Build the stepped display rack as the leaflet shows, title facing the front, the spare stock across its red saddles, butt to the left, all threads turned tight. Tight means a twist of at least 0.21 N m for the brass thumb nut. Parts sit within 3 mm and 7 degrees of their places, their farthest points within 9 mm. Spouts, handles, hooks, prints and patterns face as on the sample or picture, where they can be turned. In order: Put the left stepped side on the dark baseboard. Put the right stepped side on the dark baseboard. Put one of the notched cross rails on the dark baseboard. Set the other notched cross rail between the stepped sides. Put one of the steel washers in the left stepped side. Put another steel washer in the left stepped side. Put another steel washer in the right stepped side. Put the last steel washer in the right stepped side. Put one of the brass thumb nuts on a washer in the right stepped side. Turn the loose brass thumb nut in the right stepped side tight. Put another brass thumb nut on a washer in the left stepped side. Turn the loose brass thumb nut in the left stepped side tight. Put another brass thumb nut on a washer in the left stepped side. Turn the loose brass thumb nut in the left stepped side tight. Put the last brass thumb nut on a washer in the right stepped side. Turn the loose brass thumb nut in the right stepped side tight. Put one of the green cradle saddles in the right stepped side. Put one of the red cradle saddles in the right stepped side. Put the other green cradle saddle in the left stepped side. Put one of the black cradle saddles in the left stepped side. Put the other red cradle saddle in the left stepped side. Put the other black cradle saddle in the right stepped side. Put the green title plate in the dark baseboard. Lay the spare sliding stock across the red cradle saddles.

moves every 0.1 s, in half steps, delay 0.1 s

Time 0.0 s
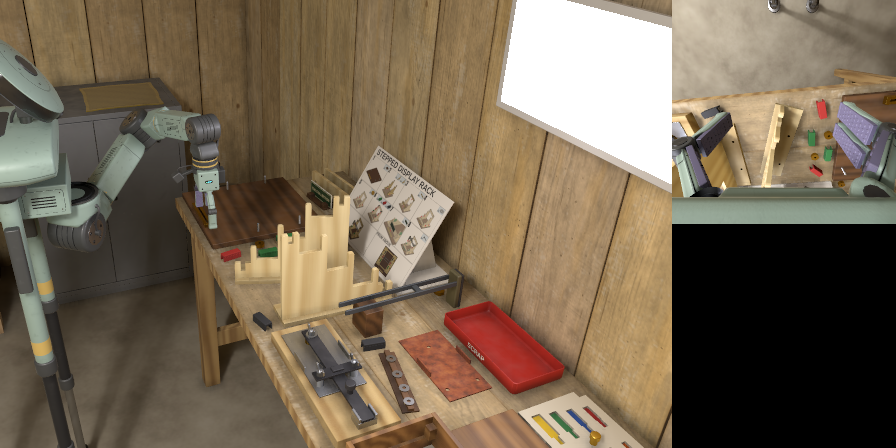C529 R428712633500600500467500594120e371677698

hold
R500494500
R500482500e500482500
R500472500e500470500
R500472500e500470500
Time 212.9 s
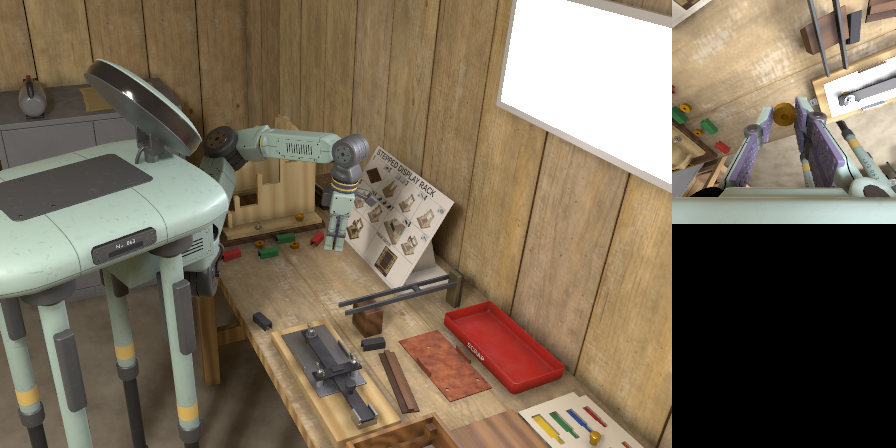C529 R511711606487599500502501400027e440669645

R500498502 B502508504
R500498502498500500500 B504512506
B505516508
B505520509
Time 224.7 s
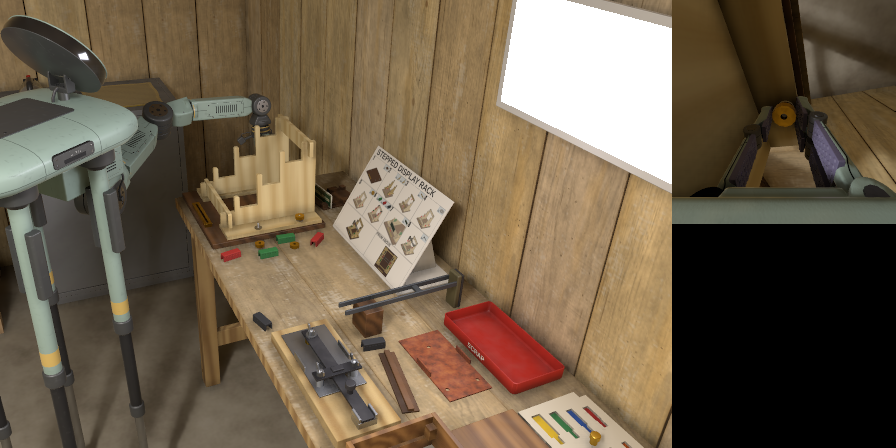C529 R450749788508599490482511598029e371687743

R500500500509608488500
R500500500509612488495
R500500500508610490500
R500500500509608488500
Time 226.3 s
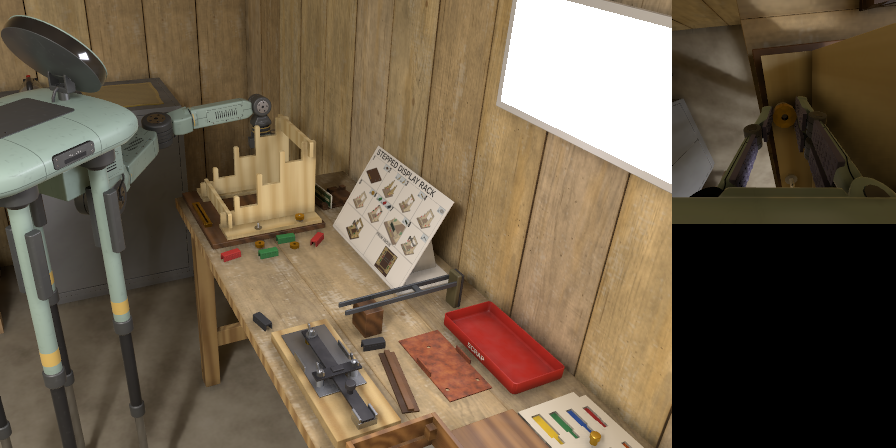C529 R450749788508599490527489404028e370697746

hold
hold
R496498499498492500510
R496498499498478502507
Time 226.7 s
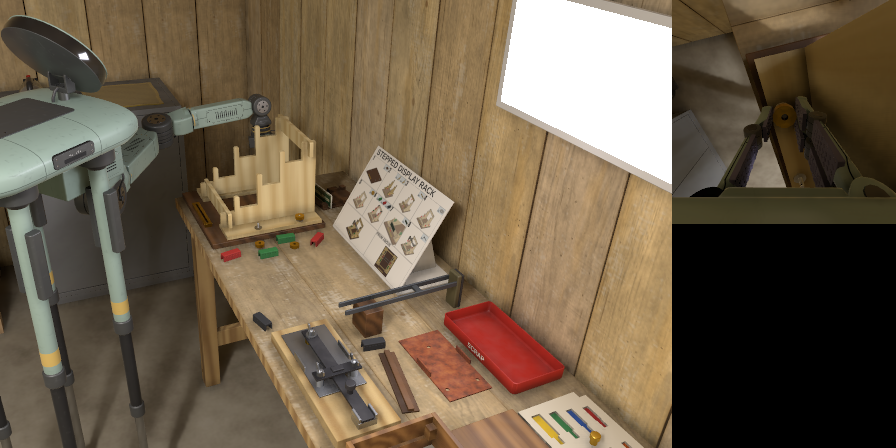C529 R451749788508599490520489403028e370697746

R498500500495444505500
R502500498492410510500
R500500500491392512500
R500500500492392510500
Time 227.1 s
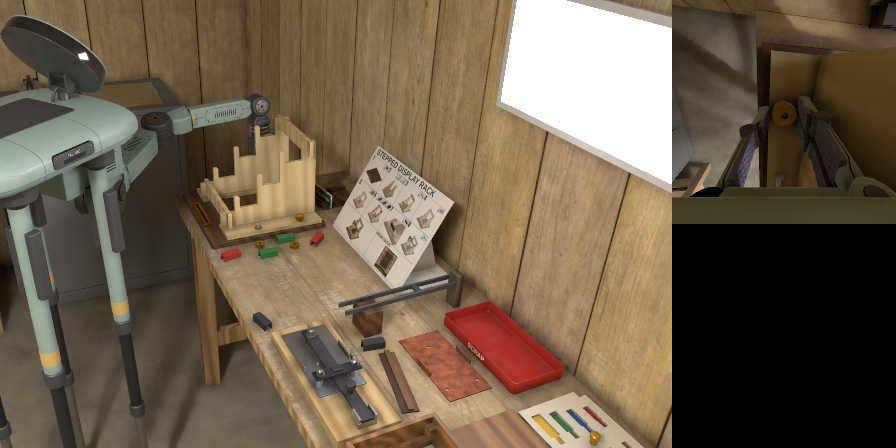C529 R450749788508599489557487419035e370696746

R500500500492390510500
R500500500491390512500
R500500500491392512500
R500500500492392510500
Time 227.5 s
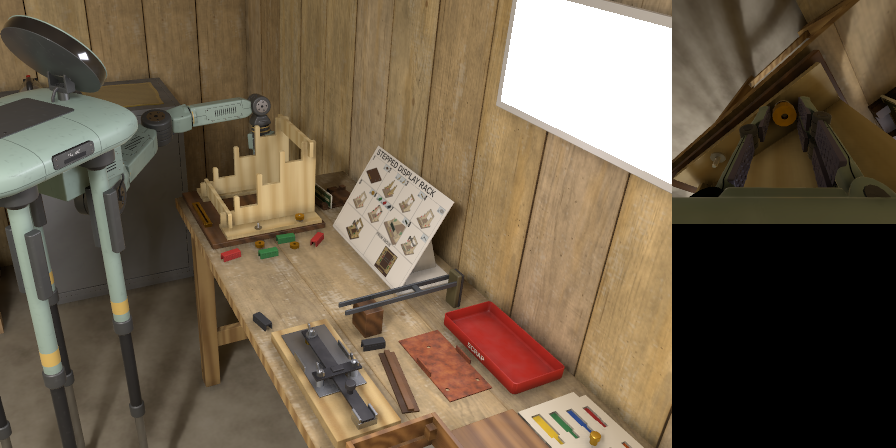C529 R450749788508599490599491486035e370694745

R500500500492392510500e501482496
R498500500491392512500
R500500500491392512500
R500500500492392510500
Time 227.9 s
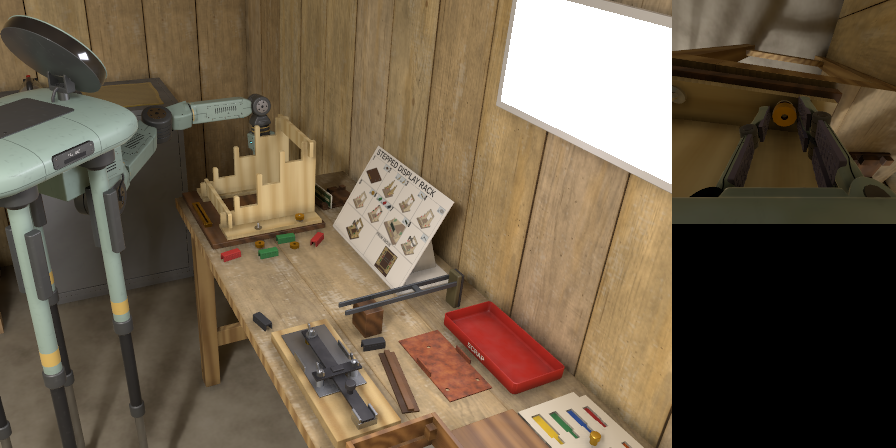C529 R450749788508599490577501563035e370690745

R500498500492392510500
R500500500492394510500
R500500500494410511500
R500500500494434507490
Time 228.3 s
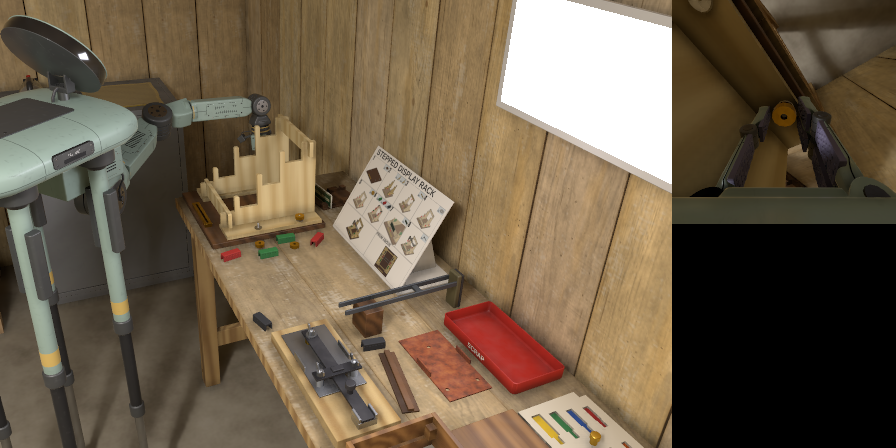C529 R450749788508599490508510599035e370688744

R500500500
R500500500500506500500
R500500500505554495500
R500500500508592490500
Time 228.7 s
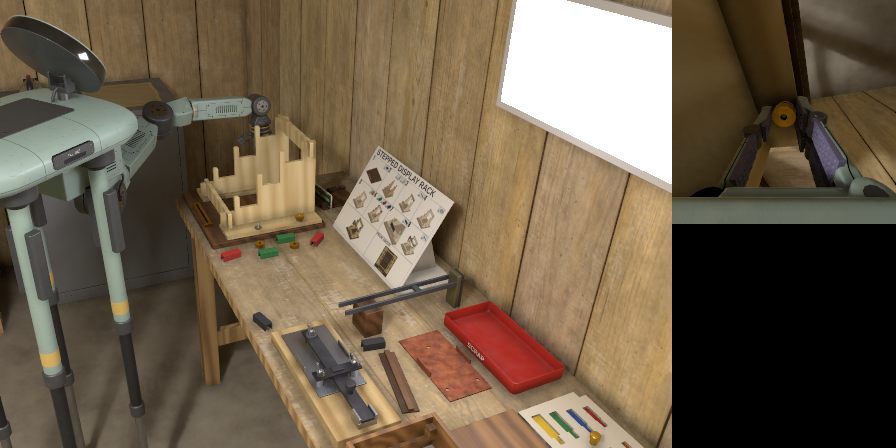C529 R450749788508599490482512598029e371687743

R500500500509608488495
R502498500508608490500
R502498500508608490500
R502498498509608488500
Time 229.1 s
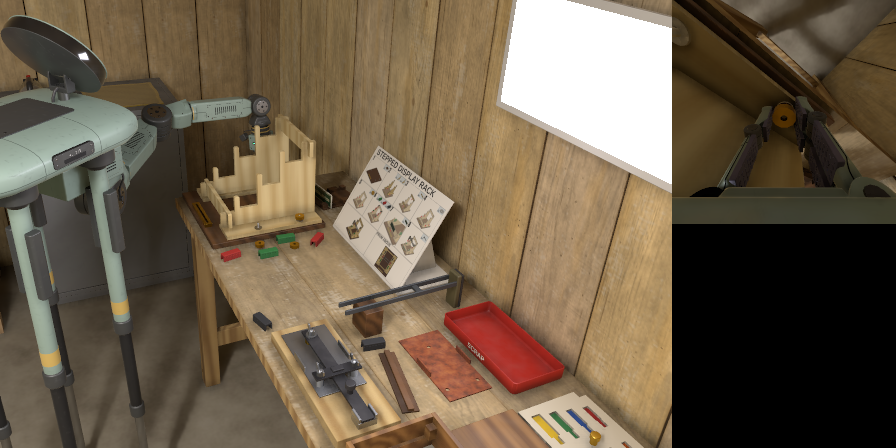C529 R450749788507599490553505585028e370690744

R500498498507608487500
R500498498507610487500
R501496496509610488500
R501496496509610488500
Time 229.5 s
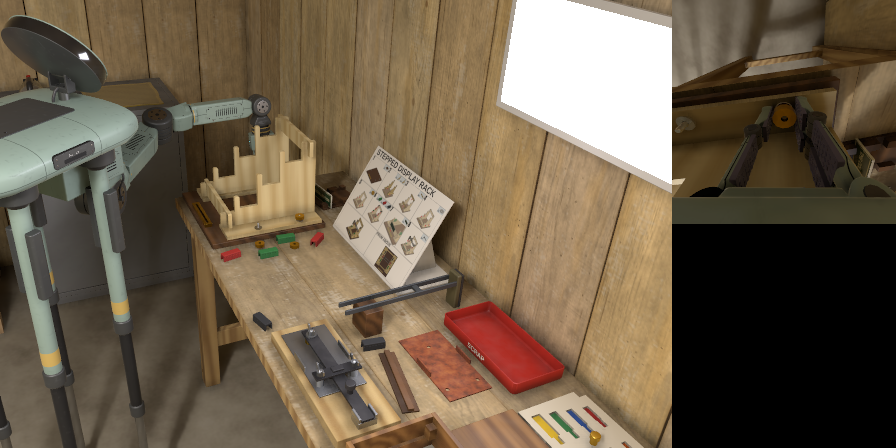C529 R450749789507599490598495520028e370692745

R499496496507610487500
R498498498506608489500
R498498498507608487500
R498498498507608487500
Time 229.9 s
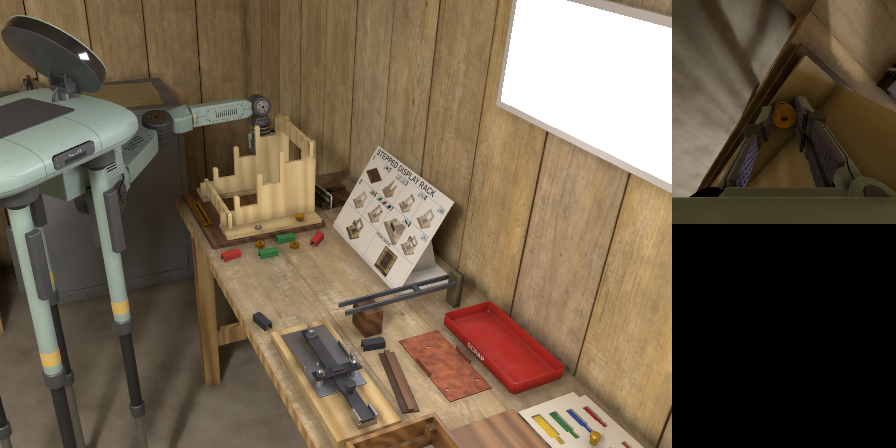C529 R450749788507599490581488442028e370695746

R498498498506592491500
R497498497504568493510
R496498499501532496507
R496498499498494502500
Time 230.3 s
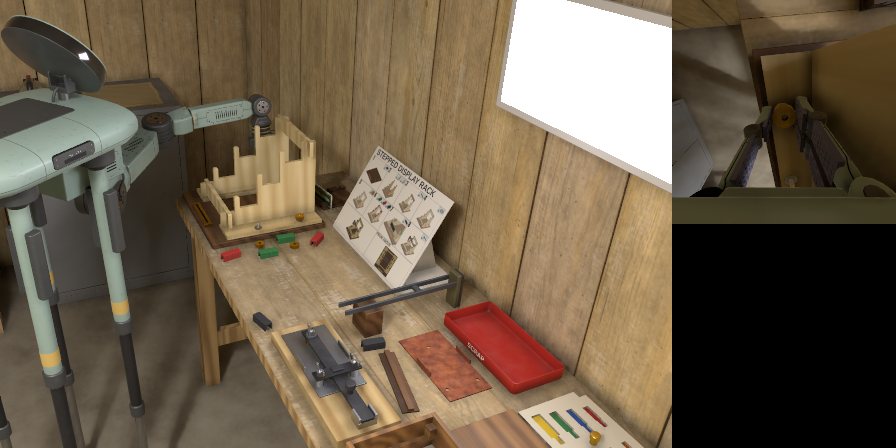C529 R451749788508599490527488404028e370696746

R500498500495446505500
R500502498494410509500
R500502500491396512500
R500500500491390512500
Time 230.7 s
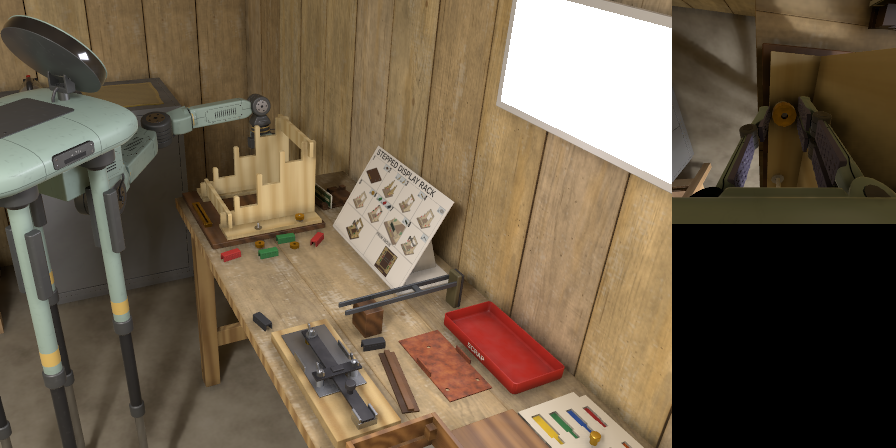C529 R450749788508599490556487418035e369696746

R500498500492390510500
R498498500492392510500
R500500500492392510500
R502502500491390512500
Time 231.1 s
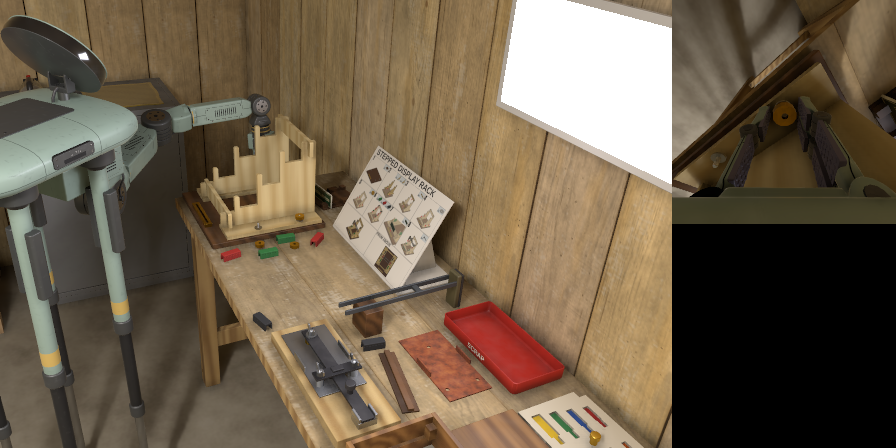C529 R450749788508599490599491486035e369694745

R500500500491392512500
R500498500492392510500
R500500500492390510500
R500500500492392510500
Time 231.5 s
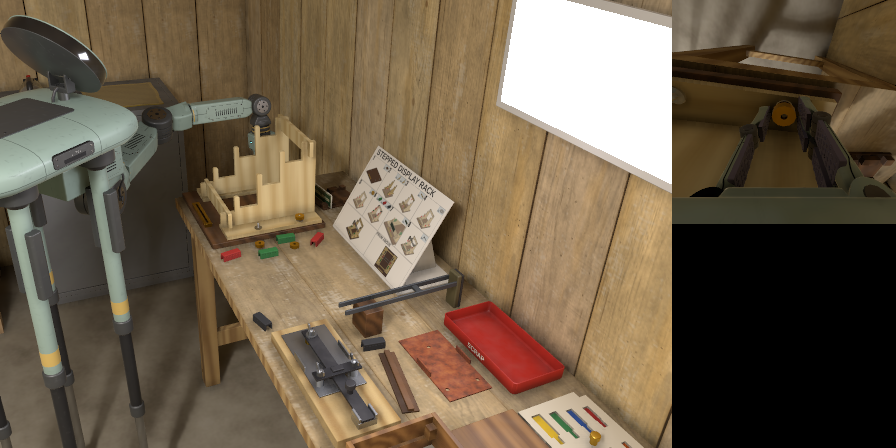C529 R450749788508599490578500563035e370691745

R500500500492392510500
R498500500492394510500
R500500500492408510500
R500500500494430507500
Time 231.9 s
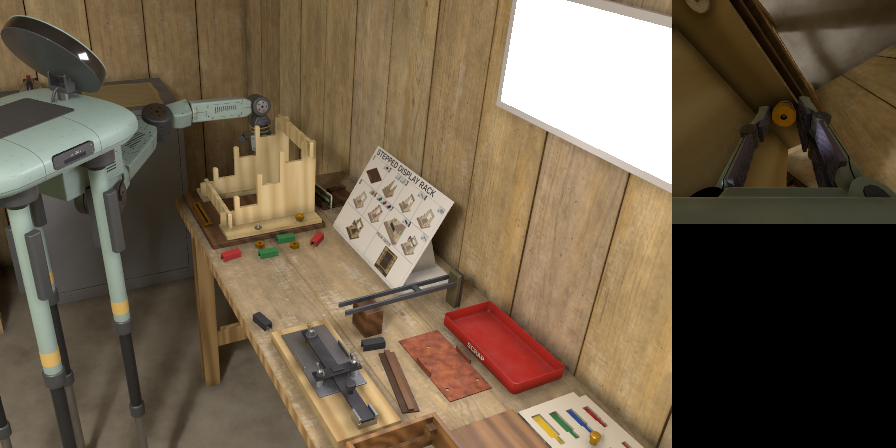C529 R450749788508599490509509599035e370689744

R500500500497460503500
hold
hold
hold
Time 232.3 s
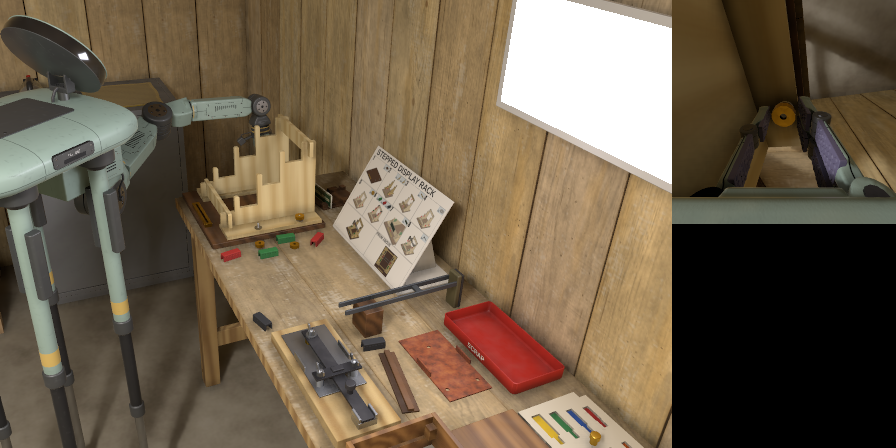C529 R450749788508599490475512596035e370687744

R500500500500508500490
R500500500500522498500
R500500500505556495500
R500500500508590491500
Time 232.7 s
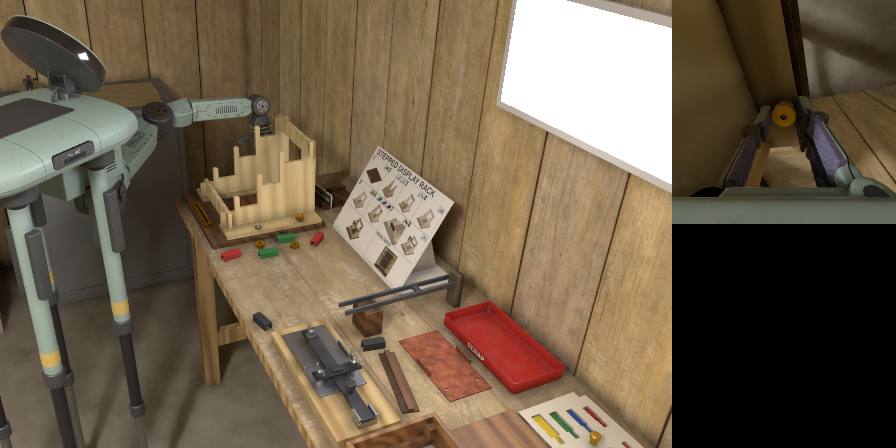C529 R450749788508599490483512598029e371688744

R500500500508606490500
R500500500509608488495
R500500500509610488500
R500500500508610490500
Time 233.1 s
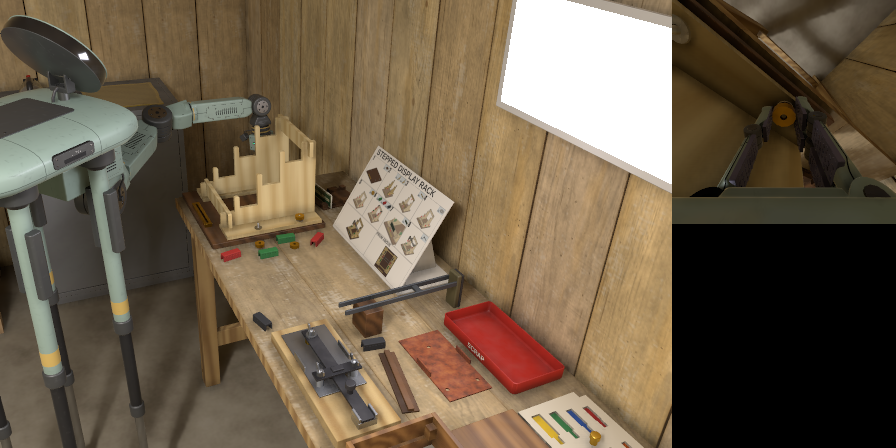C529 R450749788508599490552504585028e370690745

R500500500508610490500
R500500500509610488500
R500500500507610487500
R500500500509612488500
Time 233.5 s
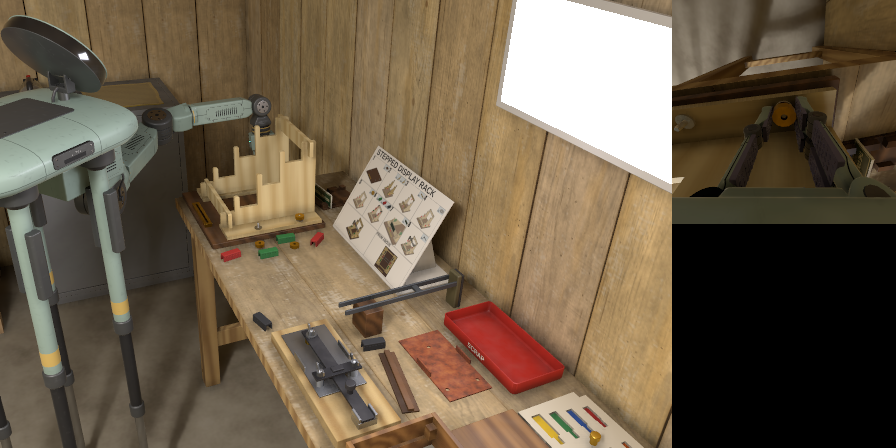C529 R450749788507599490598495521028e370693745

R500500500509612488500
R498500500507610487500
R498500500507608487500
R498500500507606487500
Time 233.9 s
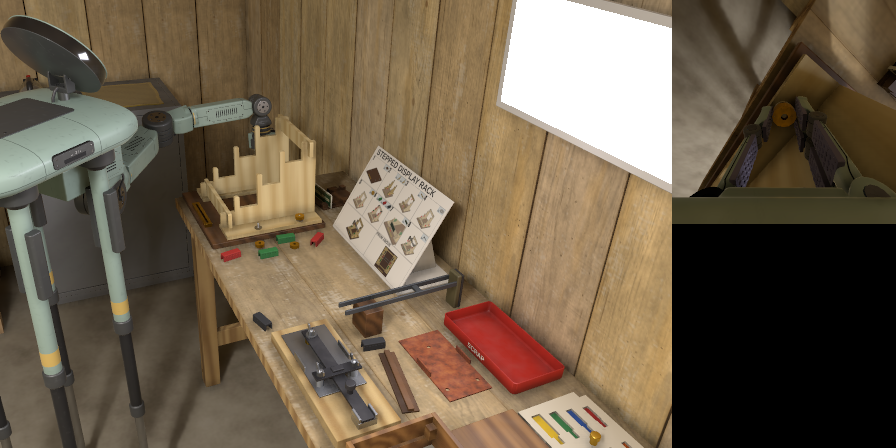C529 R450749788507599490581489442028e370695746

R498500500506592489500
R498500500504566493510
R498500500503530497507
R500498500500494500500
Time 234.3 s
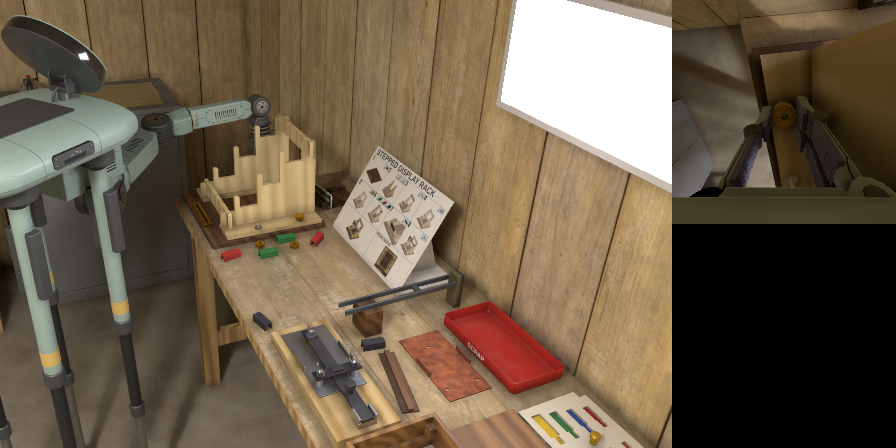C529 R450749788508599490527488404030e369697746

R502498500497446505500
R502500500492410510500
R500500498492394510500
R500500500492392510500
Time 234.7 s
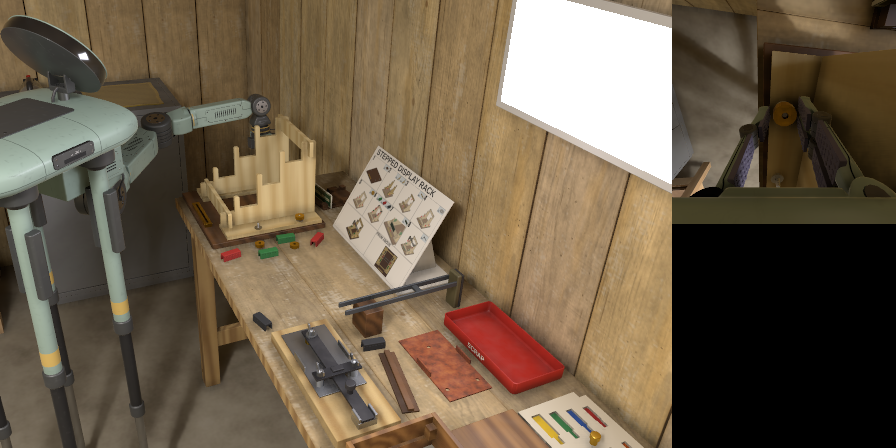C529 R450749788508599490557487419035e370696746

R500500500492392510500
R500500500491394512500
R500500500491394512500e503484495
R500500500492390510500
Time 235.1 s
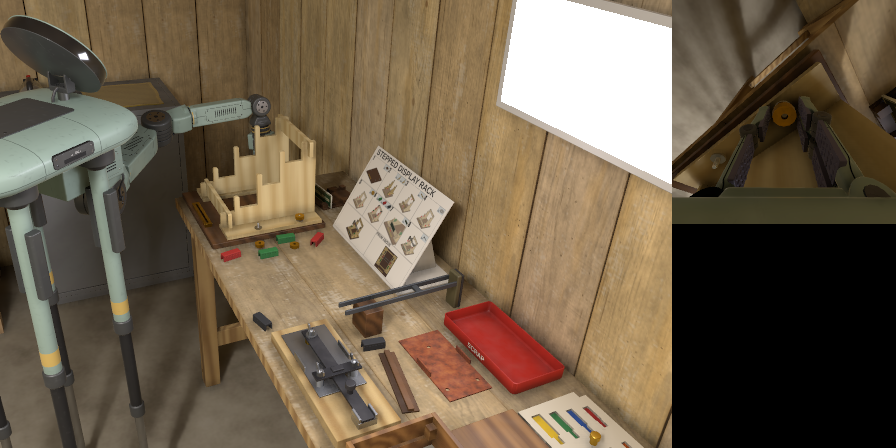C529 R450749788508599490599491486035e370694746

R500500500492392510500
R500500500492392510500
R500500500492392510500
R500500500491392512500
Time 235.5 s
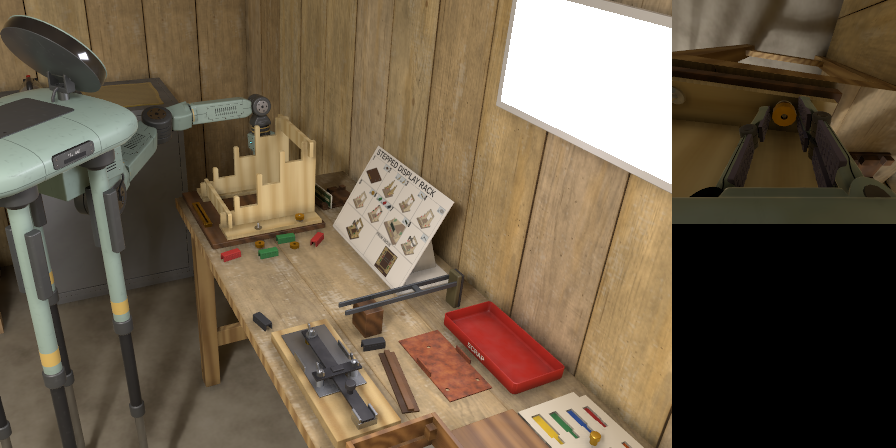C529 R450749788508599490578500563035e370691745

R500500500491390512500
R500500500492394510500
R498500500494412509500
R500498500494432507489
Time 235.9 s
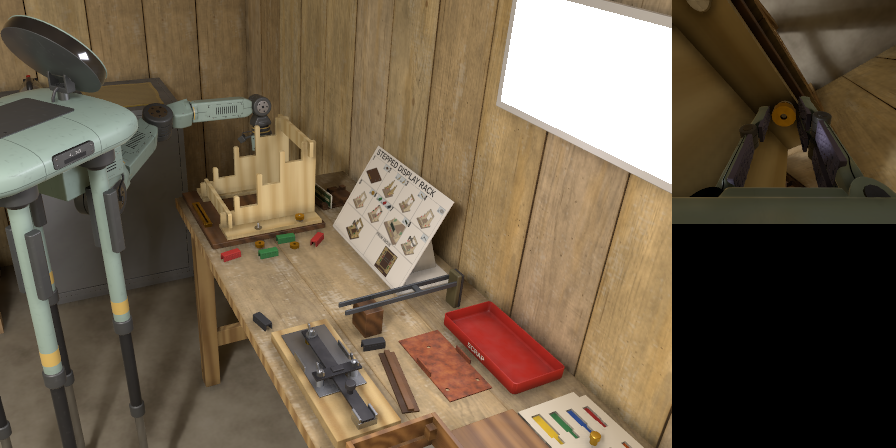C529 R450749788508599490508510599035e370688744

hold
R500500500500506500500
R498502500503554495500
R498502500506592491500
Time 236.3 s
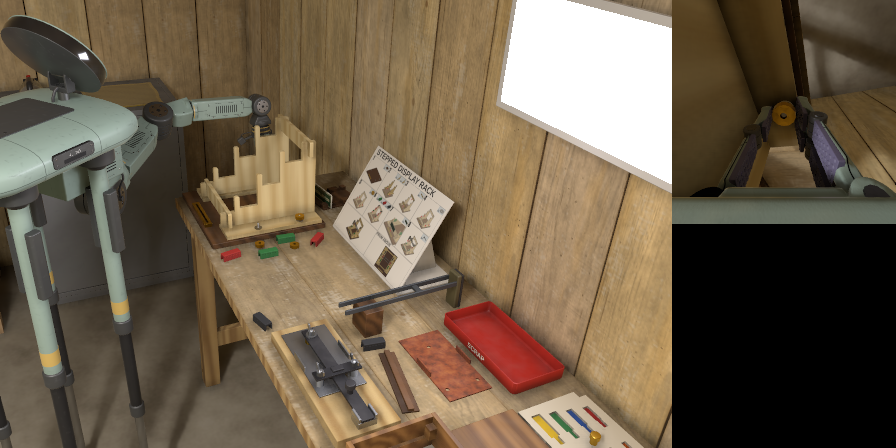C529 R450749788508599490482511598029e371687744

R498502500508608490495
R498502500509610488500
R498502502509610488500
R500500502508608490500
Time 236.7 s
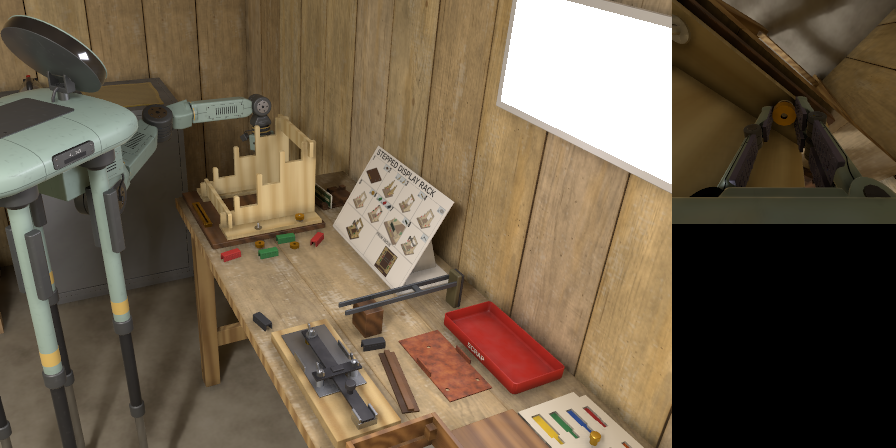C529 R450749788508599490553505584028e370690744

R500500502508608490500
R500500502509610488500
R500500502509608486500
R500500502509610486500
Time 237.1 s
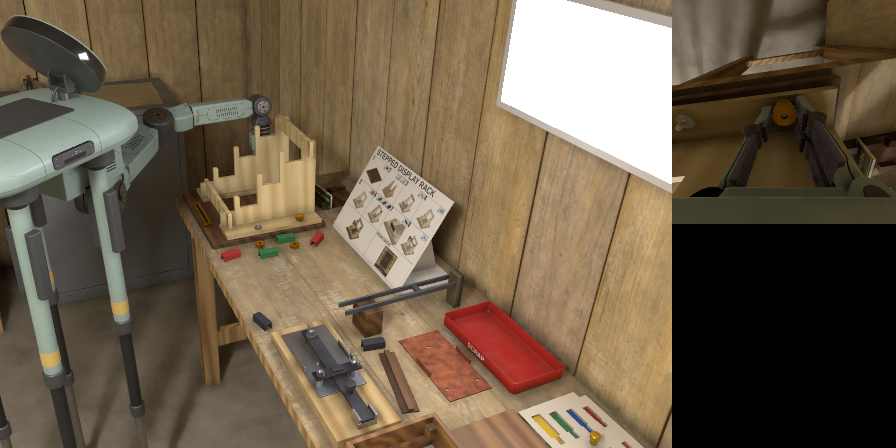C529 R450749788507599489598496520028e371693745

R500500502509608488500
R500498502509608488500
R500498502507608487500
R500498500507608487500
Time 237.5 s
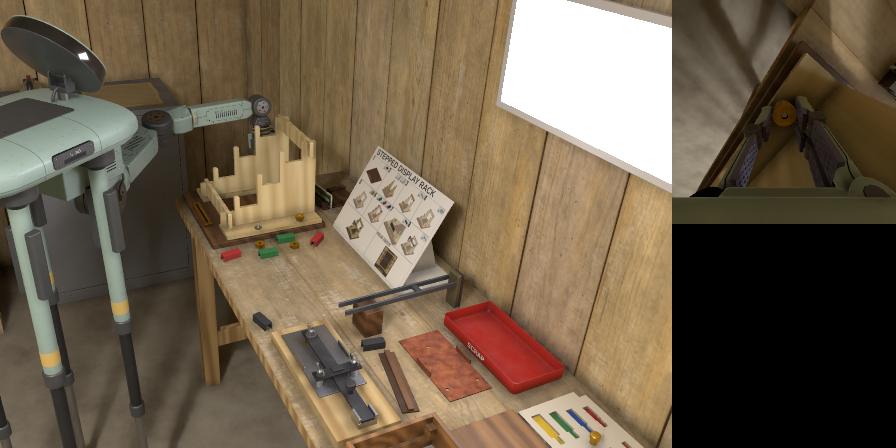C529 R450750788507599490581489442028e370695746

R502498500506592489500
R502498500506568491500
R502498500503538495500
hold
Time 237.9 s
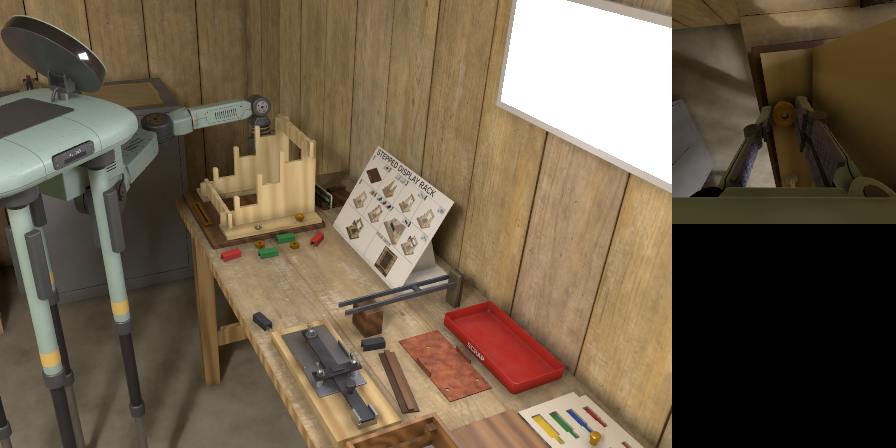C529 R450750788508599490527488404028e369697746

R500498500500502500500
hold
R502498500500498500510
R502498500500492500507
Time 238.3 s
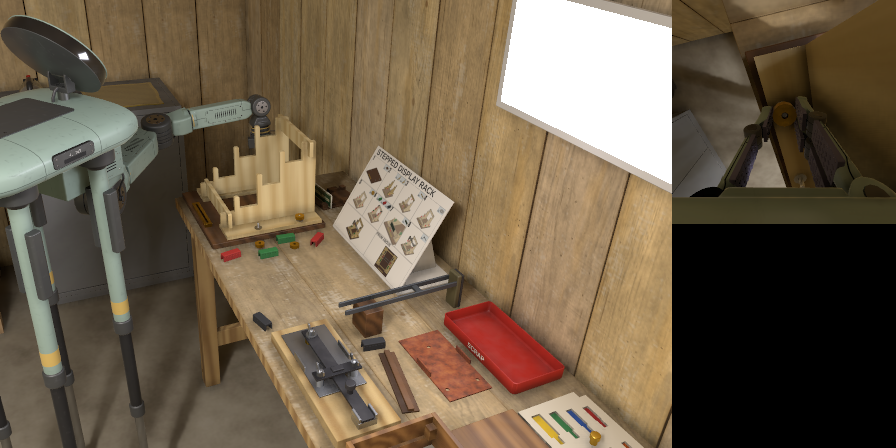C529 R450750788508599490520488403028e369697746

R502498500498480502500
R500500500494444507500
R500502498494410511500
R500500498494394511500
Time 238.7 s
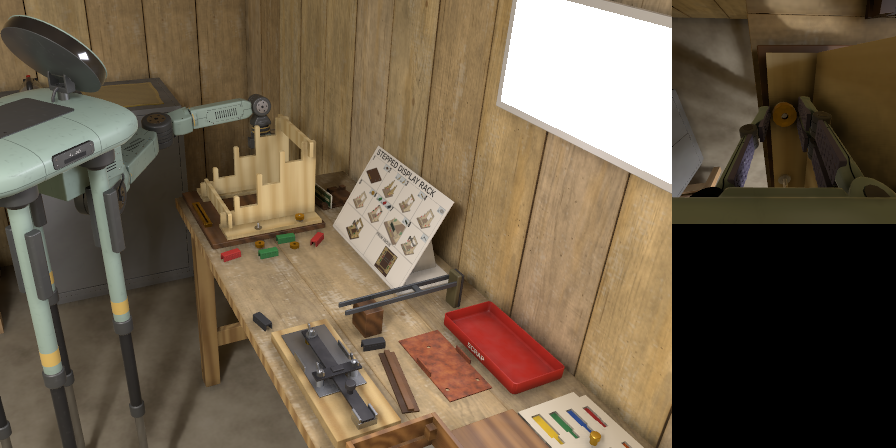C529 R450749788508599490548487413035e370697746

R498500500492390510500
R498500502492390510500
R500500500492392510500
R500500500492394510500
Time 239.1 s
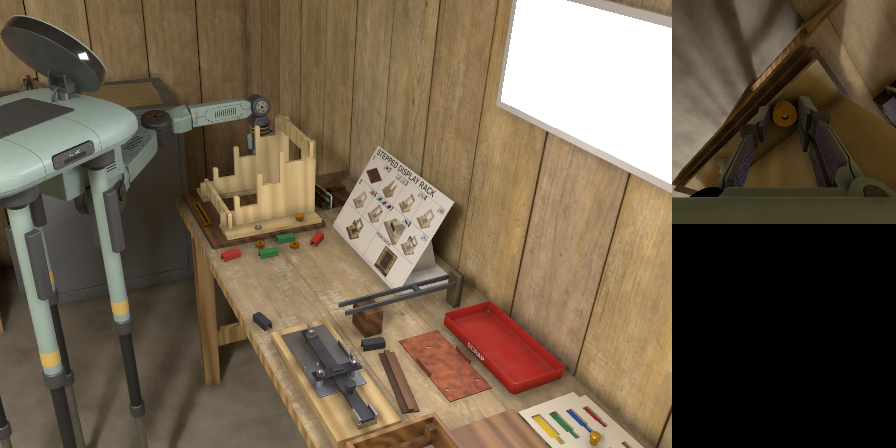C529 R450749788508599490597490476035e369695746

R500500500491390512500
R500500500491392512500
R500500498492392510500
R500500500492392510500
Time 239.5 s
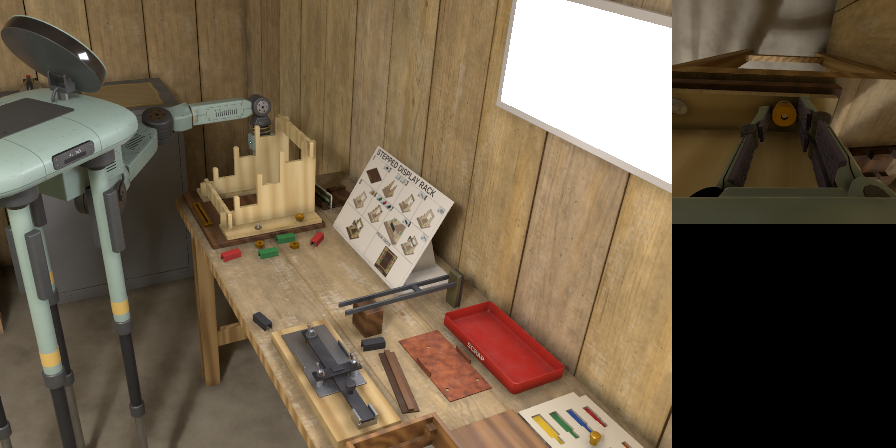C529 R450749788507599490584499554035e370692745

R500500500492390510500
R500500500492392510500
R500498500492392510500
R500498500492410509500
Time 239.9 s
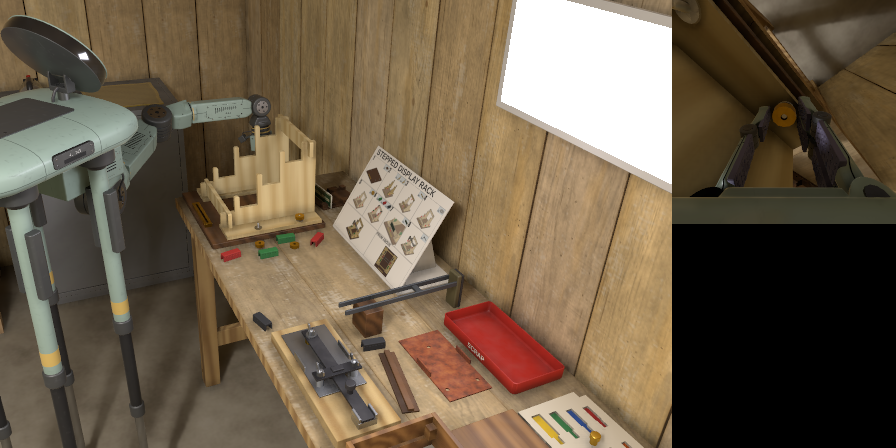C529 R450749788508599490518508598035e370690744

R500500500494432507490
hold
R500500500500508500500
R500500500503554495500
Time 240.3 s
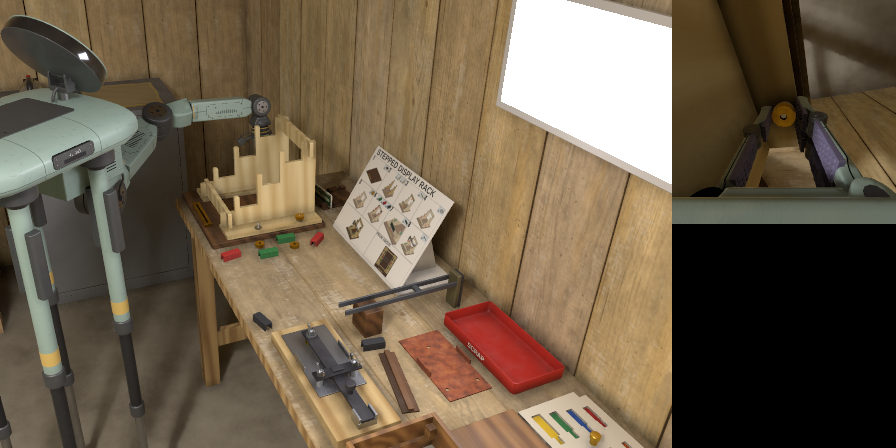C529 R450749788508599490479511597029e370688744

R500500500506590491500
R500500500508606490494
R500500500509610488500
R500500500509608488500
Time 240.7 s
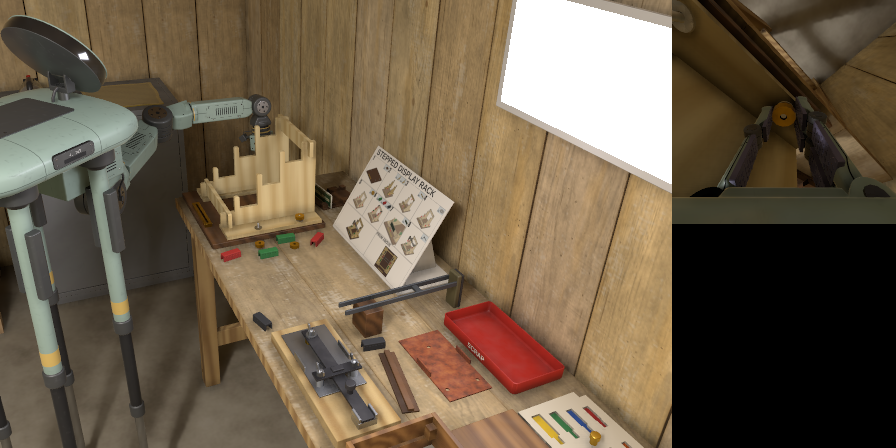C529 R450749788508599490544506590028e370690744

R500500500509610488500
R500500500509610488500
R500500500509608488500
R500500500509610488500
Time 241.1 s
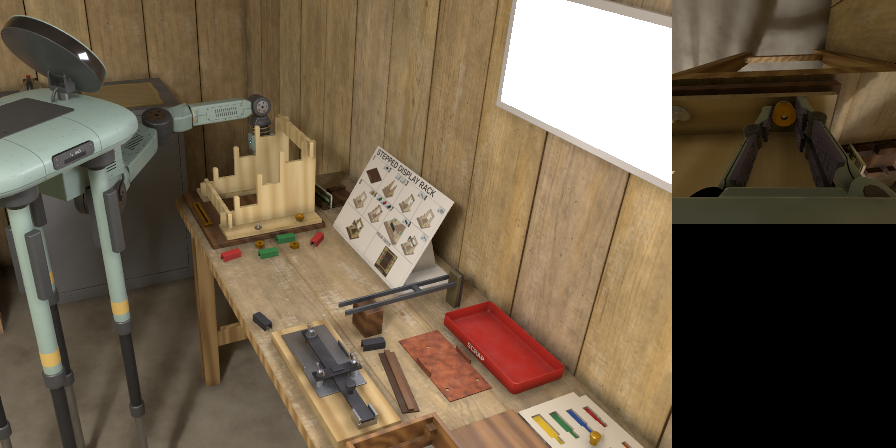C529 R450749788508599490595496530028e370693745

R500500500509610488500
R500500500509608488500
R500500500509610488500
R498500500507610487500
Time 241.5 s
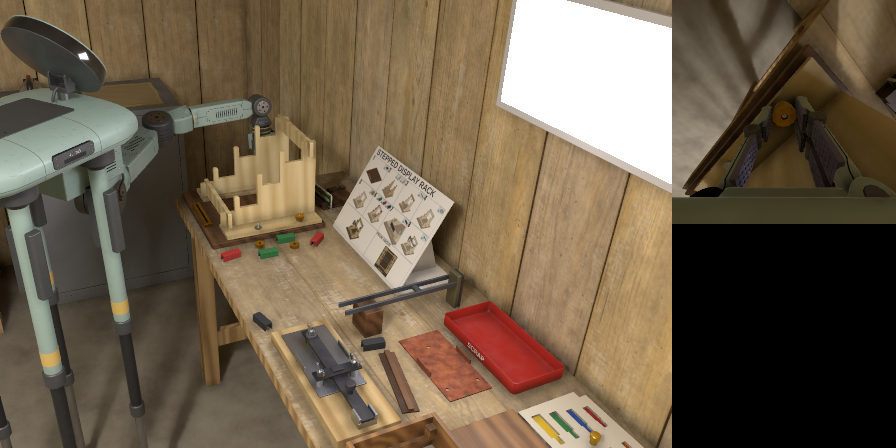C529 R450749788507599490586489451028e370695746

R498500500507606487500
R498500500506592489500
R500500500504570493510
R500500500503532497507
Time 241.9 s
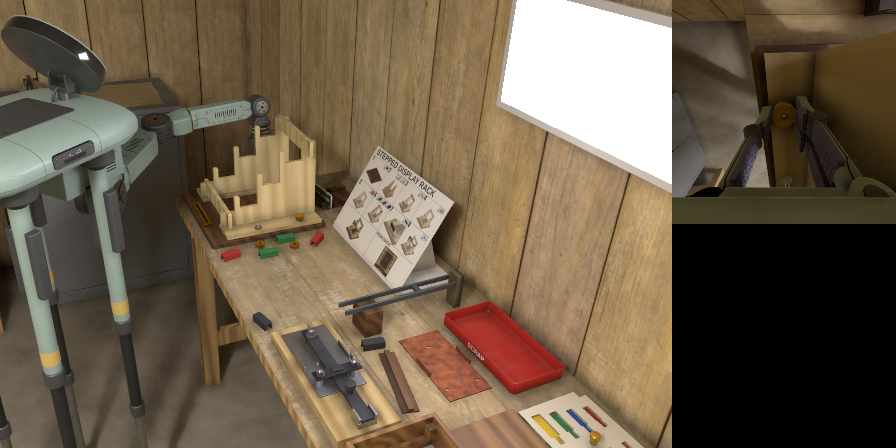C529 R450750788508599490531488406028e369697746

R500500500500492500500
R500500500495446505500
R500500500492410510500
R500500500491394512500
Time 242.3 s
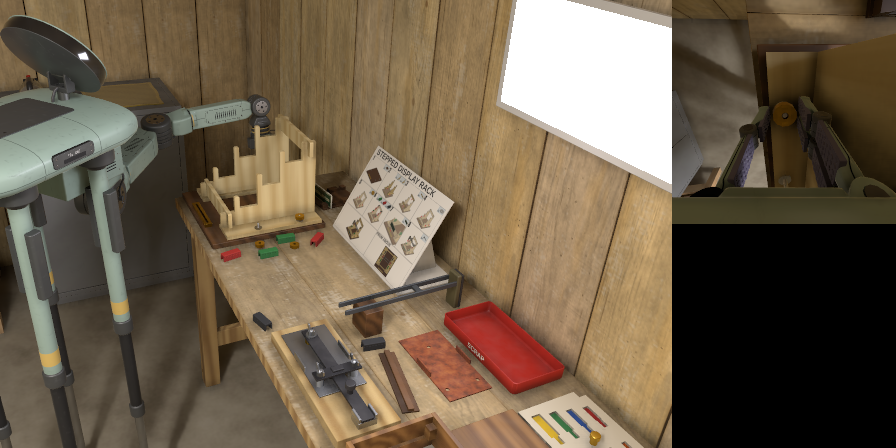C529 R450750788508599490548487413035e369697746

R500500498492392510500
R500500500492390510500
R500500500491392512500
R500500500491392512500e503482495
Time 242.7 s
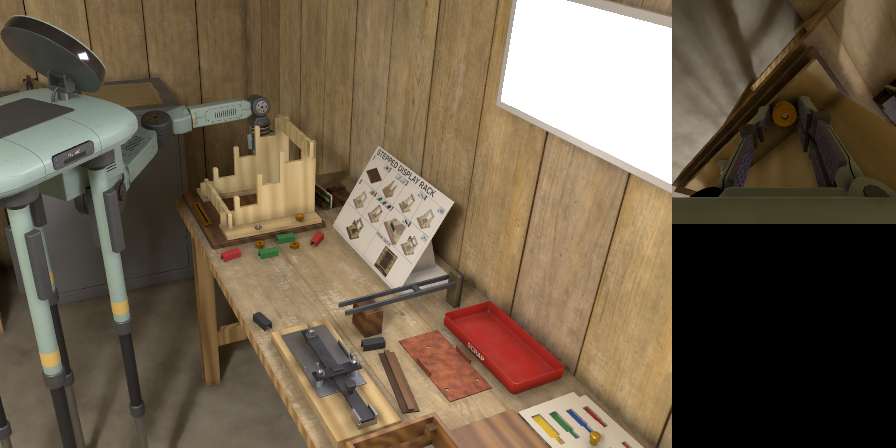C529 R450750788508599489597490476035e369695746

R500498500492390510500
R500498500492390510500
R500500500491392512500
R500502500491392512500
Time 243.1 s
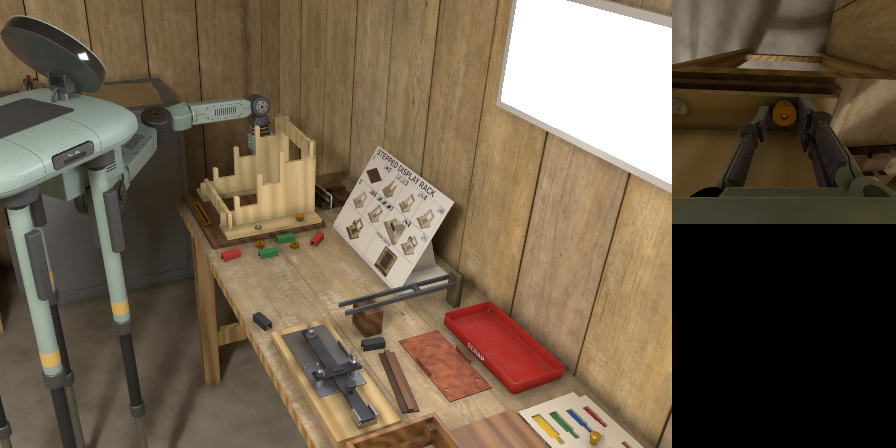C529 R450749788508599490583499555035e370692745

R500500500492394510500
R500498500492392510500
R500500500492396510500
R500500500494410511500
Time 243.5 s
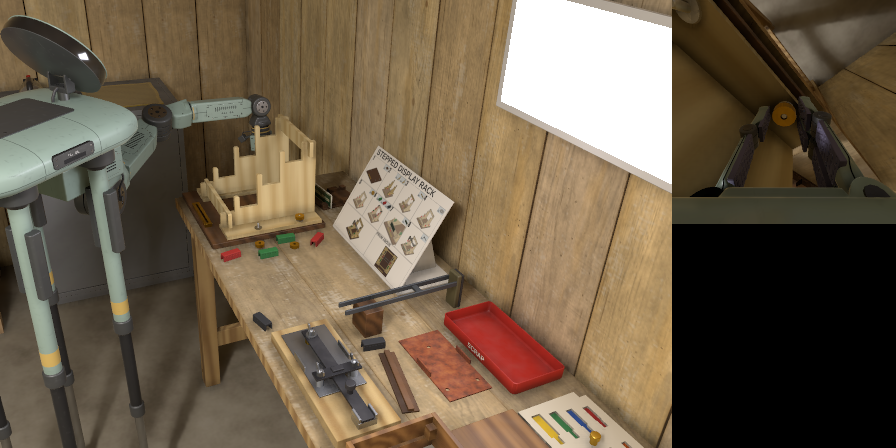C529 R450749788508599490518509598035e370689744

R500500500494430507500
R500500500497460503500
hold
R500500500
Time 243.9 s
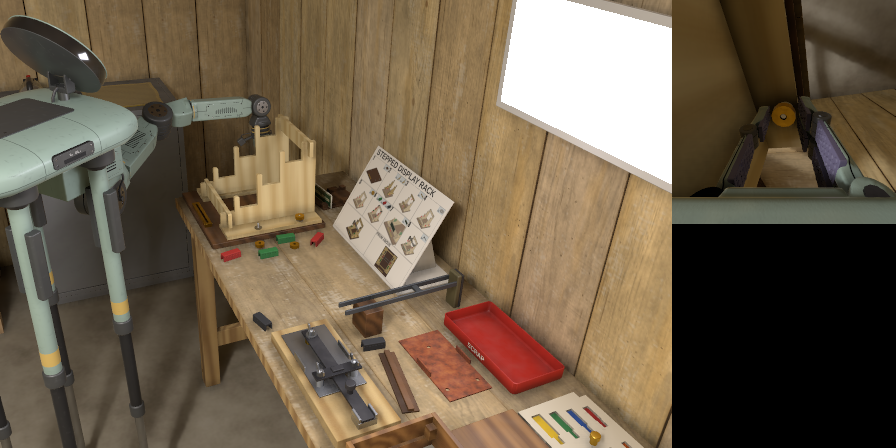C529 R450750788508599490476512596035e370687744

R500500500500500500500
hold
R500500500
R500500500500502500490
R500500500500508500500
R500500500500520498500
R500500500503554495500
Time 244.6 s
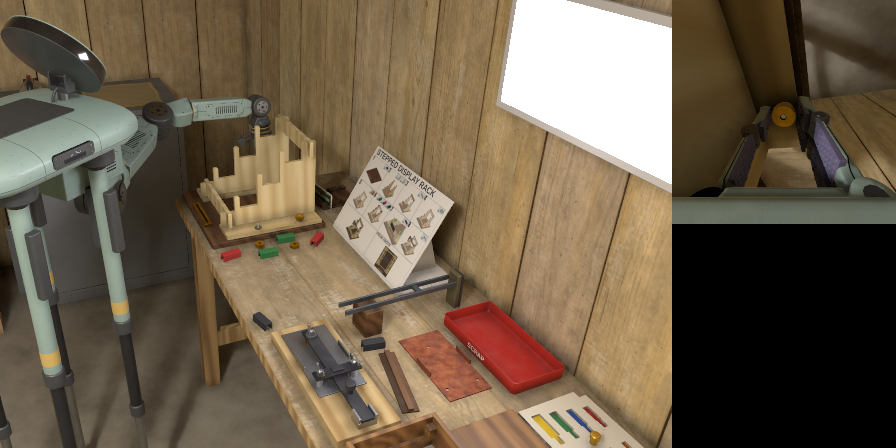C529 R450750788508599490478512597030e371687744

R500500500508590491500
R500500500509606488494
R500500500509608488500
R500498500508610490500
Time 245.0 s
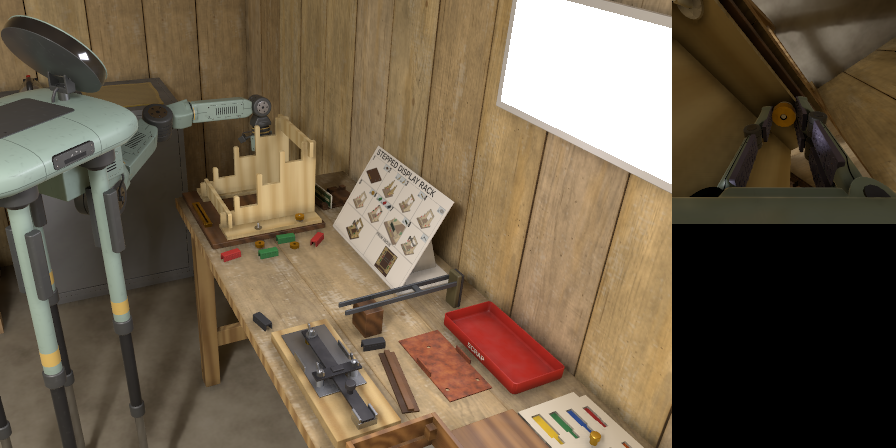C529 R450750788508599490534507594028e370690744

R500500500508610490500
R500500500509610488500
R500500500509610488500
R500500500509608488500
